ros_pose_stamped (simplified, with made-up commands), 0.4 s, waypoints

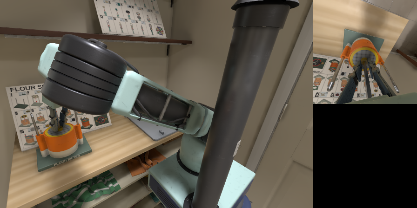R 489 349 150, 29 17 -94, -49 87 1, 21. Base. Camera -167 374 499, 70 -59 -40, -63 -78 6
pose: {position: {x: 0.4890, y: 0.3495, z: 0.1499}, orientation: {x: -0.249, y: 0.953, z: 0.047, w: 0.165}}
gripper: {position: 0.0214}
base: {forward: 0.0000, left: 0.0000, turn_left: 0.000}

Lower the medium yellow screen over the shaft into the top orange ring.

pose: {position: {x: 0.4901, y: 0.3496, z: 0.1323}, orientation: {x: -0.250, y: 0.956, z: 0.043, w: 0.147}}
gripper: {position: 0.0000}
base: {forward: -0.0001, left: -0.0001, turn_left: 0.000}
